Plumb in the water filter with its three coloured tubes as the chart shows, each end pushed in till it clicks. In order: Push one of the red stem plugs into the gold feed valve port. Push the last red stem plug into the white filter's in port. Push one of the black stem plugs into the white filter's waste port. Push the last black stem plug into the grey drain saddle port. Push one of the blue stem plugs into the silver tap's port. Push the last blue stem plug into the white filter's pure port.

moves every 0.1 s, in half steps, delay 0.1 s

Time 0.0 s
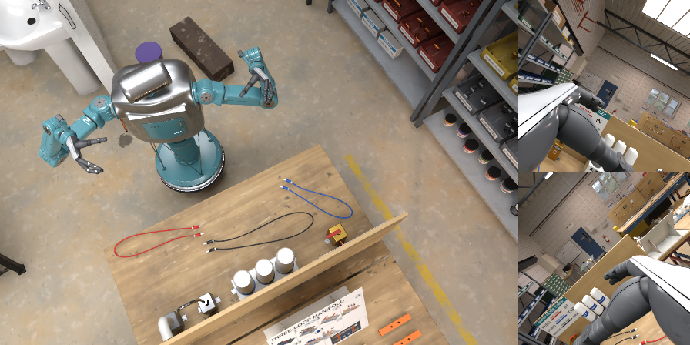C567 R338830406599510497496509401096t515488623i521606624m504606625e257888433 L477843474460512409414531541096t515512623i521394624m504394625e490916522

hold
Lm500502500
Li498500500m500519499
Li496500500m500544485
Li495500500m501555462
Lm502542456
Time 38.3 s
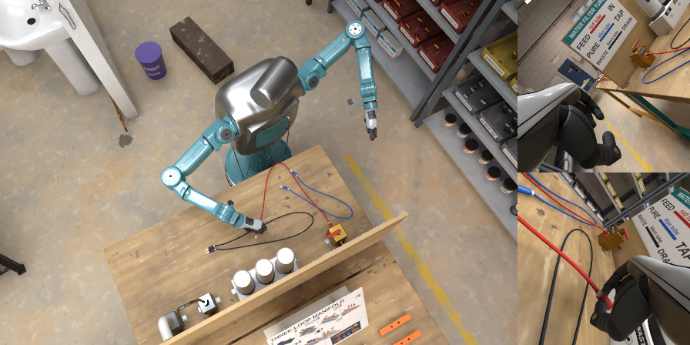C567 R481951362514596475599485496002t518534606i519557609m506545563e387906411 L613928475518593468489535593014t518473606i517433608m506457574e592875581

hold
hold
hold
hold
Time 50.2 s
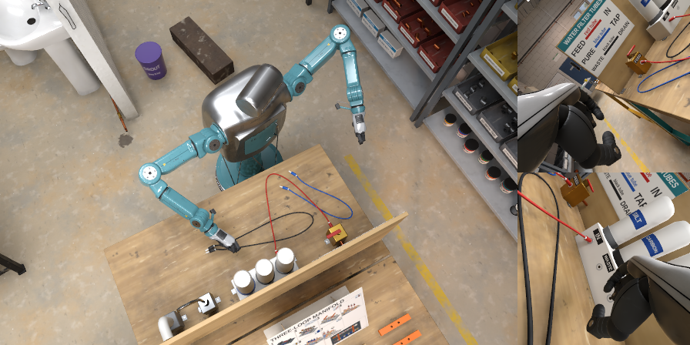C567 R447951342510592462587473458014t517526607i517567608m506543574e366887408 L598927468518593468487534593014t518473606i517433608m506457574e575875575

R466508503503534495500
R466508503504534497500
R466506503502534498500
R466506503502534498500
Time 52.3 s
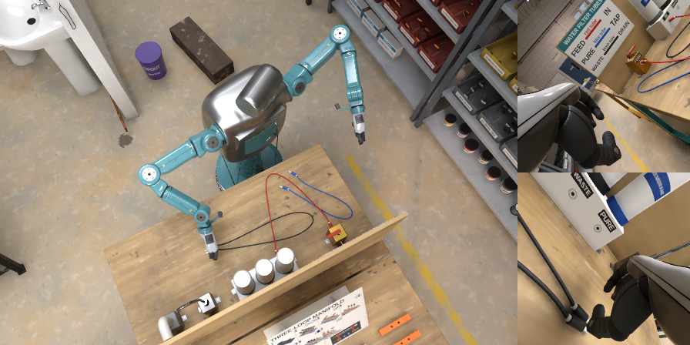C567 R425962341483597480537487408014t517526607i517567608m506543574e365892409 L598927468518593468487534593014t518473606i517433608m506457574e575875575

R502512498531500516500
R502512500529500518500
R502514500529500518500
R502514498529500516500
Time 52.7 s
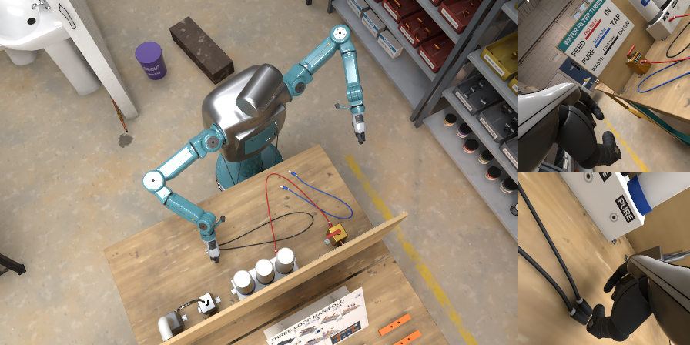C567 R425964342471596501537512408014t517526607i517567608m506543574e370898403 L598927468518593468487534593014t518473606i517433608m506457574e575875575

R500518500522500511500
R500522500513500508500
R500524500
R500524498500500500500t500503500i500498500
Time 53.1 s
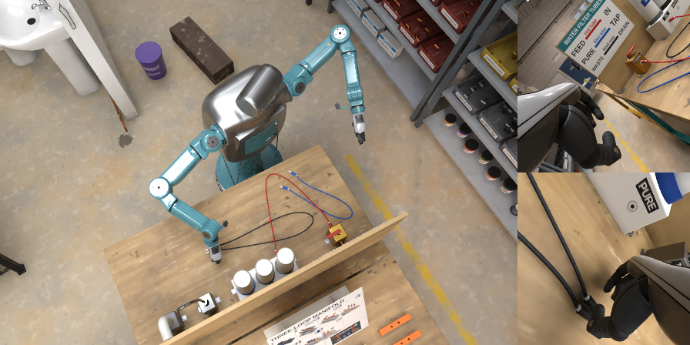C567 R424968342463591517535530411014t517526607i517567608m506543574e375904398 L598927468518593468487534593014t518473606i517433608m506457574e575875575

R499518494489496495500t500502499
R500510488481492491500t500502500
R500506486476492489500t500502499i500499500
R502506486476492487500t500505499i500497499m500500497
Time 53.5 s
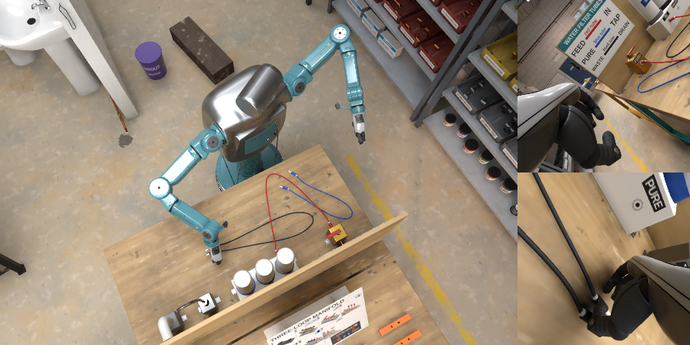C567 R425972341465593510538523410011t517528606i518564607m506543574e374904399 L598927469518593468487534593014t518473606i517433608m506457574e575875575

R502504486474490487500t501506498i501495499
R500504484474490489500t500499501i499502501m500500501
R500508484476490489500i499503501
R500506486478490487500
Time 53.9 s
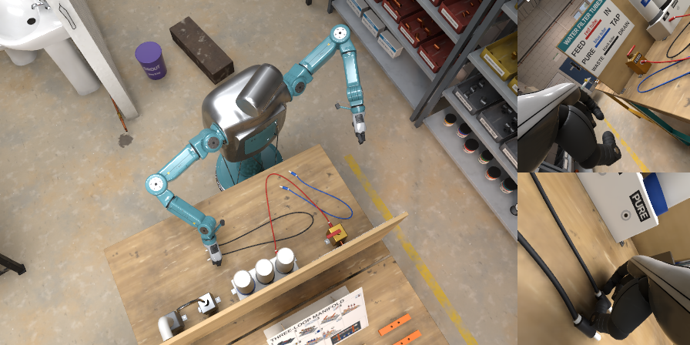C567 R425972337473596490545504411005t518533605i518561606m506543572e370901402 L598927469518593468487534593014t518473606i517433608m506457574e575875575

R501504494485494492500
R500504498
hold
Rt501502501i500498501
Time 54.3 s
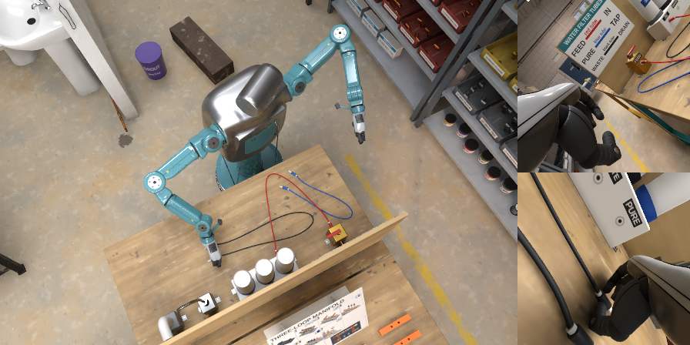C567 R426973334479595478549491413010t517530606i518565607m506543574e369899404 L598927469518593468487534593014t518473606i517433608m506457574e575875575

Rt501504501i501496501
Ri501495500
Rt501504500i501494499
Ri500495499
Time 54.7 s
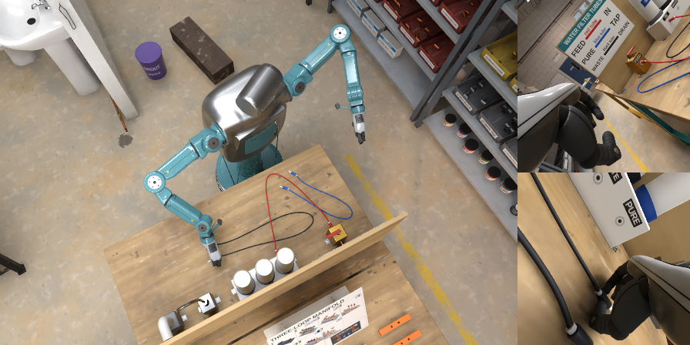C567 R426973334479595478549491413006t517532606i518561608m506543574e369899404 L598927469518593468487534593014t518473606i517433608m506457574e575875575

Rt501501500i500497500
Ri500498499m500500499
Rt501503498i501495497m500500497
Rt501506497i501493496
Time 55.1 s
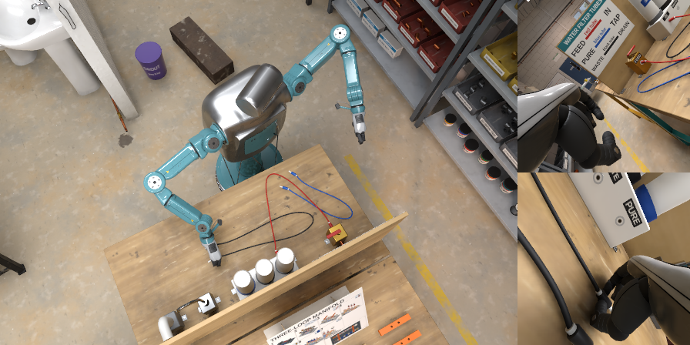C567 R426973334479595478549491413003t517533606i518558608m506543574e369899404 L598927468518593468487534593014t518473606i517433608m506457574e575875575

Rm500500497
Rt501507497i502492496m500500497
Rm500500497
Rt501507498m500500497
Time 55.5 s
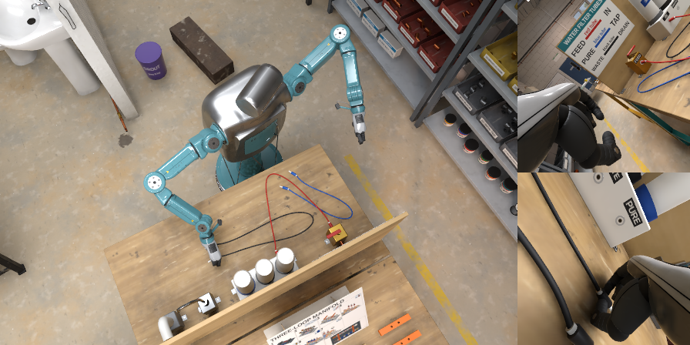C567 R426973334479595478549491413001t517534605i519558607m506543570e369899404 L598927468518593468487534593014t518473606i517433608m506457574e575875575

R500500500t501508497i501490495m500500497
R502478500500496500500t502513494i502486492m500500497
R502456500500492498500t502512494i502487493m500500497
R511446505498484498500t501508497i502491496m500500497
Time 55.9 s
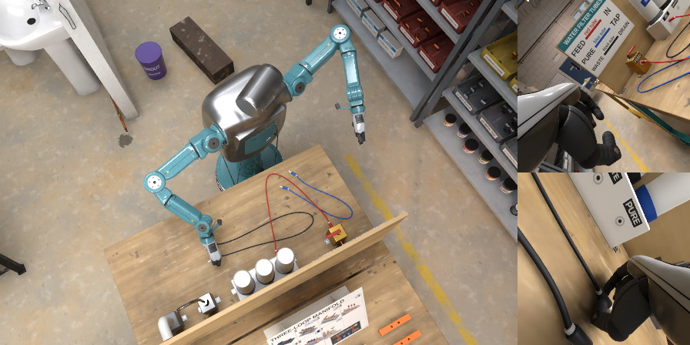C567 R426971334479595478550491414001t517535605i518557607m506543566e369898404 L598927468518593468487534593014t518473606i517433608m506457574e575875575

R519454509498476498500t500505498i501494497
R528462514499468496500m500501498
R532470516499464496500i501493496
R539474519497462496500m500501499
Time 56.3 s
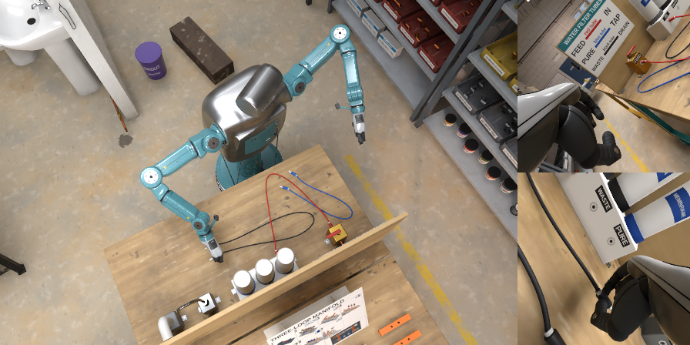C567 R430961336485595474564489424001t517534606i518557608m506544563e366893407 L598927468518593468487534593014t518473606i517433608m506457574e575875575

R539478519497462496500
R537482517499462494500e498502502
R534488515501462494500
R534492515499462496500
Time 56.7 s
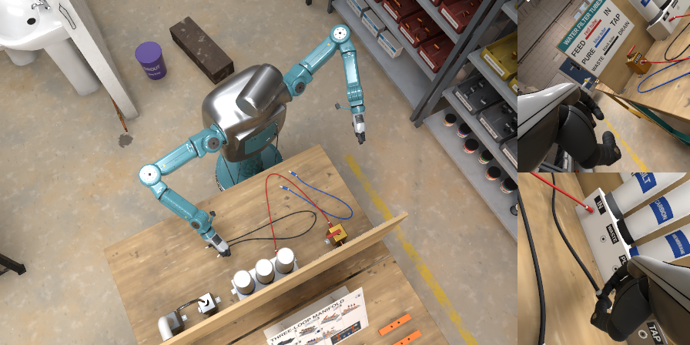C567 R438956340495595470582486444002t517534606i518557608m506545563e365891408 L598927468518593468487534593014t518473606i517433608m506457574e575875575

R532496516499462496500
R532498516501462496500
R532500516501462494500
R532502516499460494500
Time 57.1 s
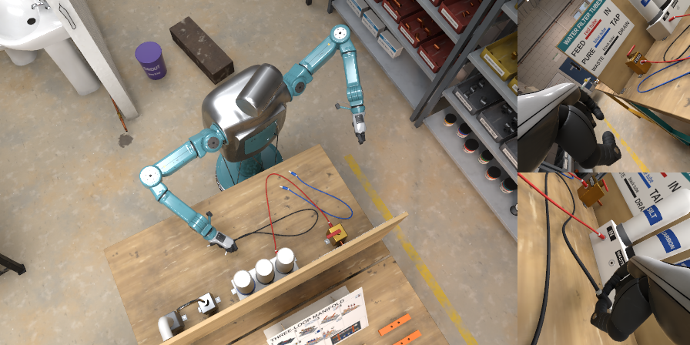C567 R446955343507595470594484469002t517534606i518557608m506545563e366893407 L598927468518593468487534593014t518473606i517433608m506457574e575875575

R531502516499460496500
R532502516499460496500
R534504515501462494500
R535506517501462496500
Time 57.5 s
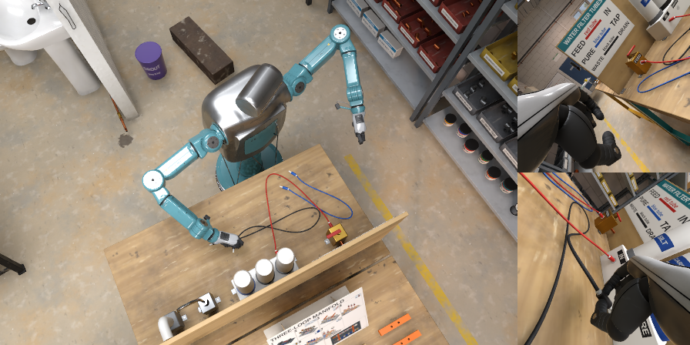C567 R453955346518595474598480497002t517534606i518557608m506545563e369897403 L598927468518593468487534593014t518473606i517433608m506457574e575875575

R537508517501462496500
R535510517503462495500
R534512515503462495500
R534512515501462496500
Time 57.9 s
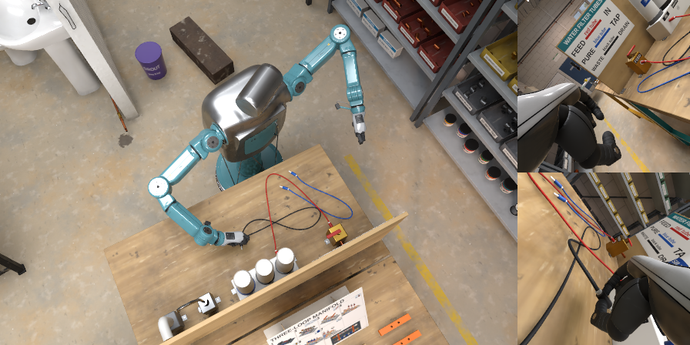C567 R461957350528594482594476524002t517534606i518557608m506545563e375904398 L598927468518593468487534593014t518473606i517433608m506457574e575875575

R532512516502464498500
R519506509502478500500
hold
R500500500500500500500
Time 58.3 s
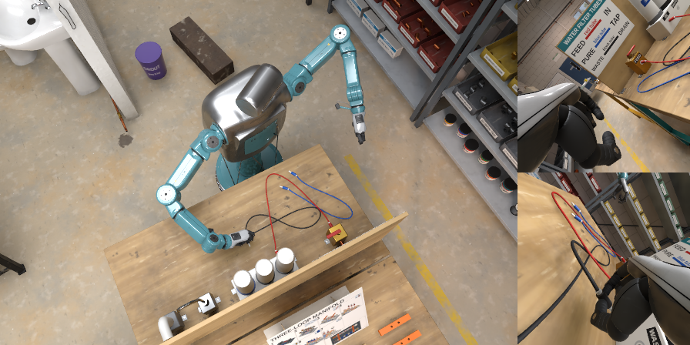C567 R467959353534594491585474545002t517534606i518557608m506545563e382911393 L598927468518593468487534593014t518473606i517433608m506457574e575875575

hold
hold
hold
hold
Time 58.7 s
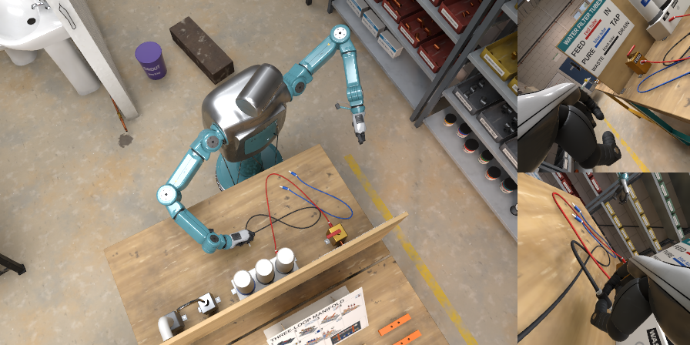C567 R467959353534594491585474545002t517534606i518557608m506545563e383911393 L598927468518593468487534593014t518473606i517433608m506457574e575875575

R513502474
R525504450
R532504439i502492495
R530504439t501508496i502490494
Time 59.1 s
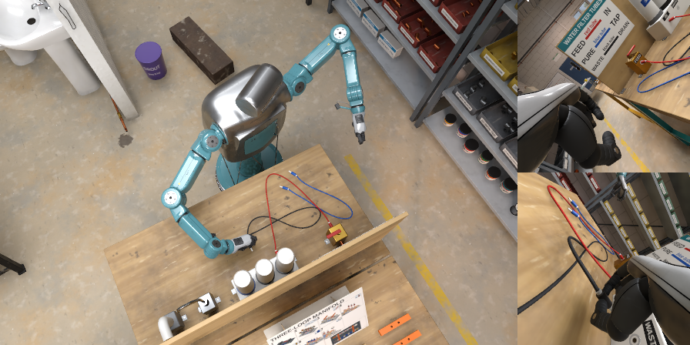C567 R471960347534594491585474545002t517534606i518557608m506545563e388914390 L598927468518593468487534593014t518473606i517433608m506457574e575875575

R527502446t501509496i502489494
R525502450t501511495i502488493
R520502459498500500500t501512494i503487492
R518500469t501514493i503486491
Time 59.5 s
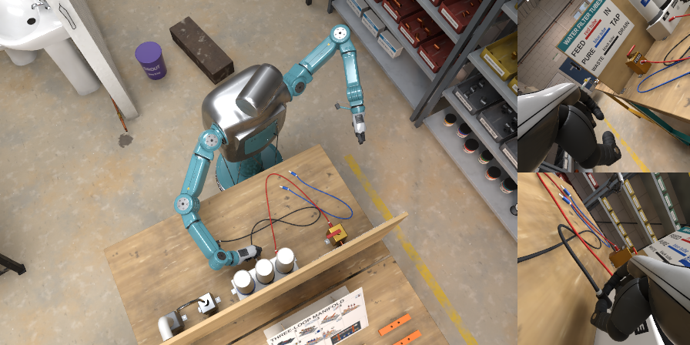C567 R476960335534594491585473545002t517534606i519557608m506545563e402918385 L598927468518593468487534593014t518473606i517433608m506457574e575875575

R510500482t501512494i502487492
Rt501508497i502491495
Rt501505498i501493496
R500500500
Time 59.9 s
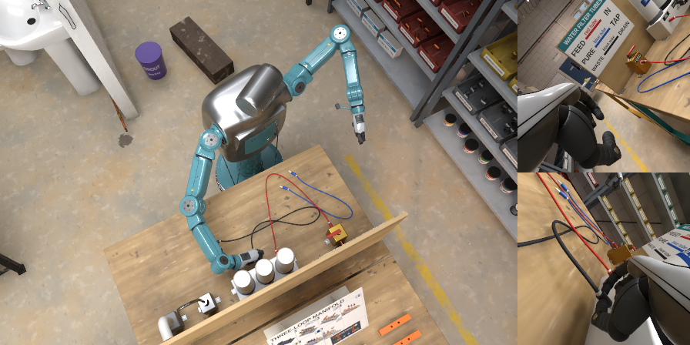C567 R478960332534594491585474546001t517535606i520557608m506545563e408918383 L598927468518593468487534593014t518473606i517433608m506457574e575875575

hold
hold
hold
hold
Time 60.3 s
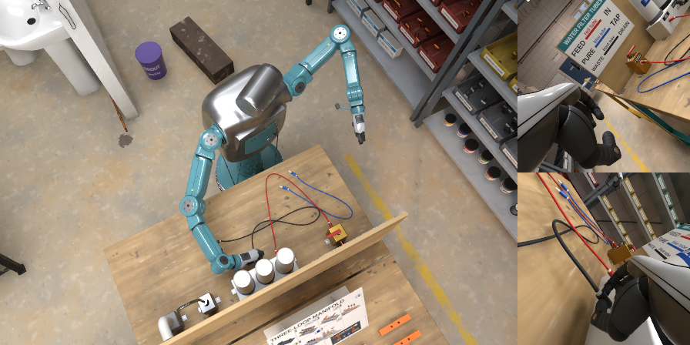C567 R478960332534594491585474546002t517534606i519557608m506545563e408918383 L598927468518593468487534593014t518473606i517433608m506457574e575875575

hold
hold
hold
hold
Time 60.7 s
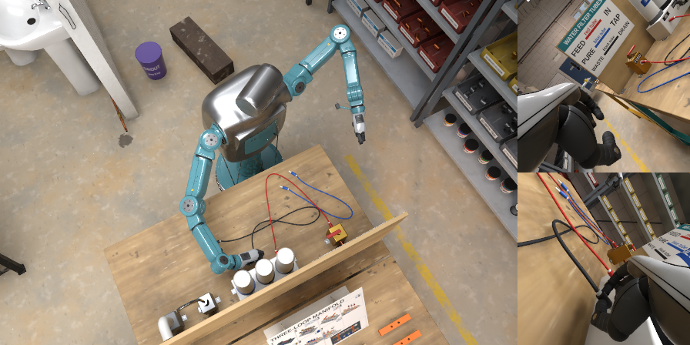C567 R478960332534594491585474546002t517534606i519557608m506545563e408918383 L598927468518593468487534593014t518473606i517433608m506457574e575875575

R502500498
R503502494
R505502493
R505502493
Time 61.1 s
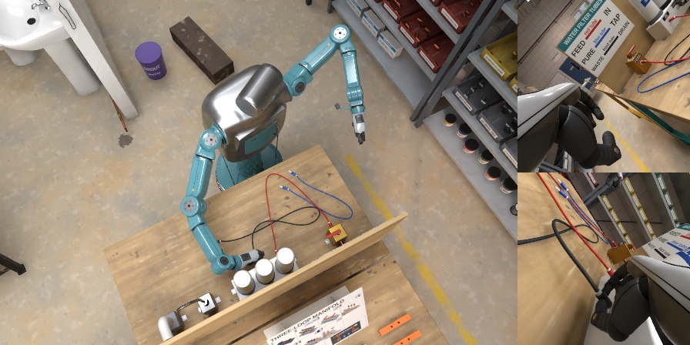C567 R479961331534594491585474546002t517534606i519557608m506545563e409918383 L598927468518593468487534593014t518473606i517433608m506457574e575875575

R505502493
R507502493
R507502493496502499500
R507500493494502497500t500506497
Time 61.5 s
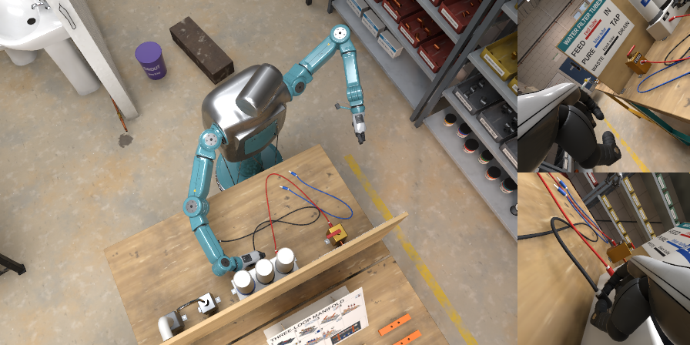C567 R480961330534594490585474546002t518534606i519557608m506545563e412918382 L598927468518593468487534593014t518473606i517433608m506457574e575875575

Rt500508496i501491495
R503500495t500510495i502490494
Rt501511494i503488493
Rt501513494i503487492
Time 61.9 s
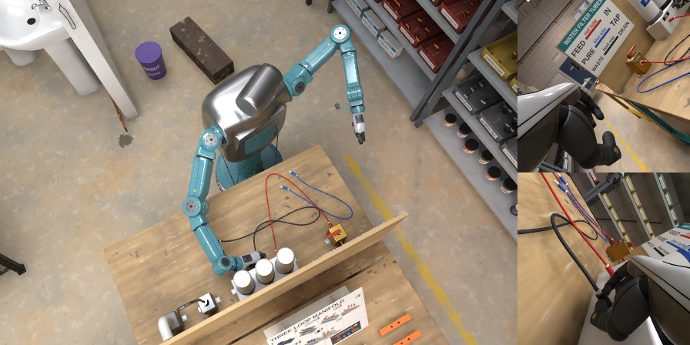C567 R480961329535593488585474546002t518534606i519557607m506545563e412918382 L598927468518593468487534593014t518473606i517433608m506457574e575875575

Rt501514493i503486491
hold
hold
R501500496489496493500t501515492i503485490e490496499
R503500494482490488500
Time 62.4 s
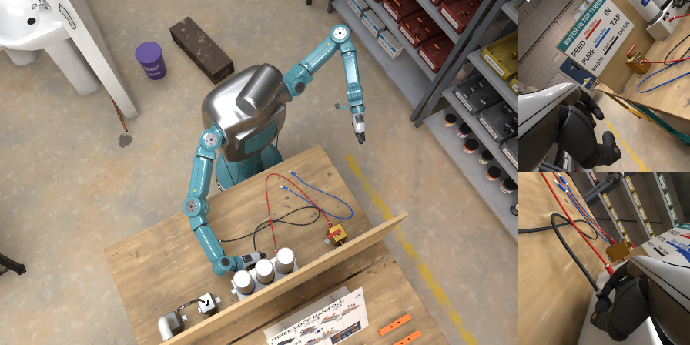C567 R480961329535593488585474546001t518535605i519557607m506545563e412918382 L598927468518593468487534593014t518473606i517433608m506457574e575875575

R503498492484490490500
R505498489489494493500t501515492i503484490
R506498485
R507498481
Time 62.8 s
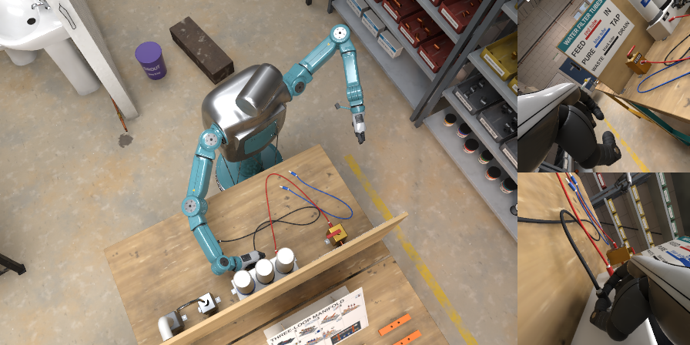C567 R481961328541589481580474554001t519535605i519557607m506545563e410918383 L598927469518593468487534593014t518473606i517433608m506457574e575875575

R507498477
R507498477498502498500
hold
R502498484
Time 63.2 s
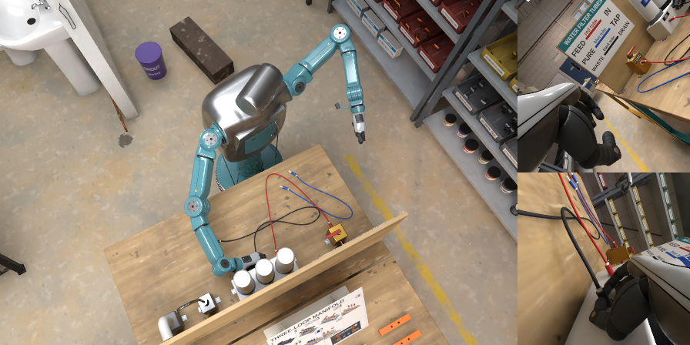C567 R482961326542589480580474555001t520535604i519557607m506545563e414918382 L598927469518593468487535593014t518473606i517433608m506457574e575875575

hold
hold
R501498494
R500498502t499514493i503485491
R499498506
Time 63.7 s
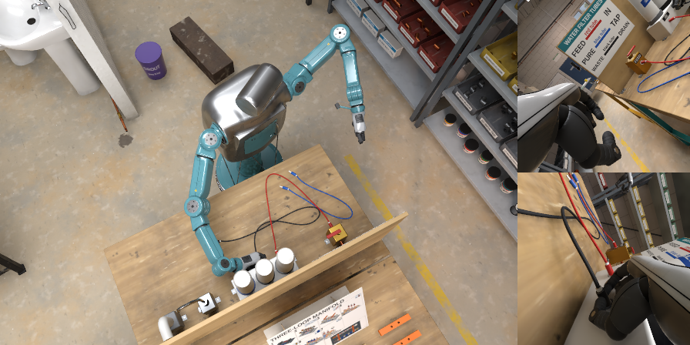C567 R482961326542588479580475554001t520535605i519557607m506545563e413918382 L598927469518593468487535593014t518473606i517433608m506457574e575875575

R497498506
Rt501512494i503487492
R499500504t500510495i502489494
Rt501512494i503488493
R499500504t501513493i503486492
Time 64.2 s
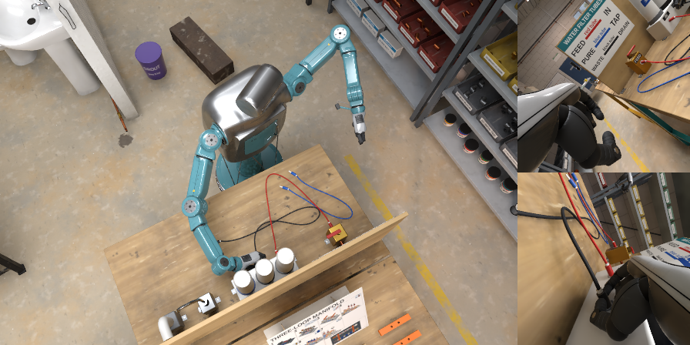C567 R481961327542588479580474554001t519535605i518557608m506545563e410919383 L598927468518593468487534593014t518473606i517433608m506457574e575875575

Rt501511495i502489494
R500500502t500504498i501496498
Rt500499500i500501500
R502500500t500499500
R502498500t500498500i500501499
R499480504t500497501i500502499
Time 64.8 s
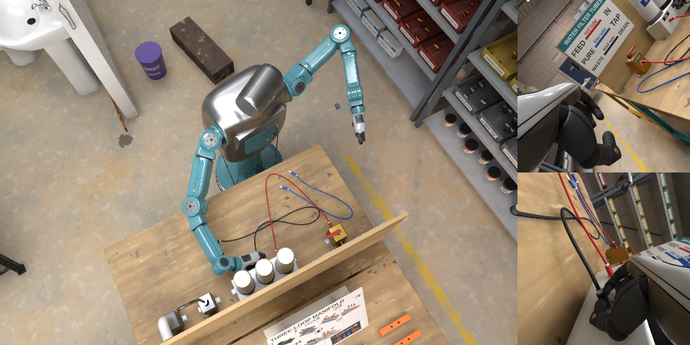C567 R481961327542588479580474554003t519534606i518559609m506545563e411919383 L598927468518593468487534593014t518473606i517433608m506457574e575875575

R494460513t500494501i499507499m500500502
R497452525500504500500t499492501i499508500m500499506
R507458533502508500500t499495500
R523474545504518499500t499499499m500500506
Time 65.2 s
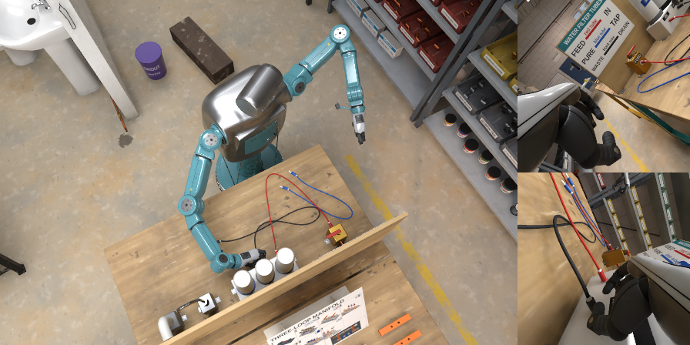C567 R481954330542588479581475553012t519528607i518565608m506544565e405917383 L598927468518593468487534593014t518473606i517433608m506457574e575875575

R538488557504530501500m500500506
R548496566504534501500m500500505e454484515
R550498568504534499500t500501500e465480511
R550498568504536497500
